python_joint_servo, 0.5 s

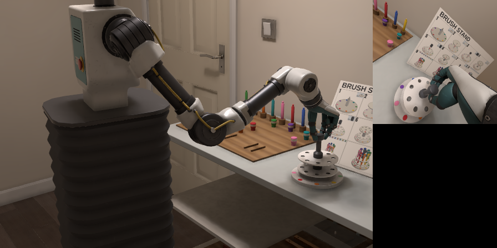R joints 29 17 91 21 -82 -6, 574 -323 151, 0 0 -100, 99 12 0, 22, tips 13 28 124, 24 65 125, 6 65 125, -10 40 62, -21 39 56. Torso joints 402. Base. Camera -415 -1450 691, 40 86 -32, 90 -43 -3
arm.servo_j([0.507, 0.296, 1.580, 0.369, -1.435, -0.103])
arm.gripper.move(0.022)
arm.move_thumb(0.013, 0.028, 0.124)
arm.move_index(0.024, 0.065, 0.125)
arm.move_middle(0.006, 0.065, 0.125)
arm.move_ring(-0.010, 0.040, 0.062)
arm.move_little(-0.021, 0.039, 0.056)
torso.move(0.402)
base.move(0.000, 0.000, 0.000)

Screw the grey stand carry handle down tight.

arm.servo_j([0.568, 0.040, 1.423, -0.421, -1.516, 0.747])
arm.gripper.move(0.007)
arm.move_thumb(0.019, 0.050, 0.117)
arm.move_index(0.022, 0.053, 0.122)
arm.move_middle(0.006, 0.053, 0.121)
arm.move_ring(-0.010, 0.041, 0.057)
arm.move_little(-0.021, 0.040, 0.053)
